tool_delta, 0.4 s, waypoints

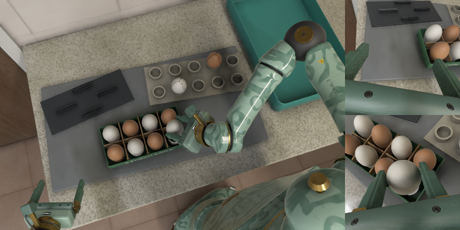R 4 894 271, -62 70 34, 48 0 88, 51. L -313 871 97, -1 54 84, 100 0 1, 100. Base. Camera 1044, 0 94 33, 100 0 0

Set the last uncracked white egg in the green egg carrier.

R477500524500500500498 L500500500500500500500 B500500500
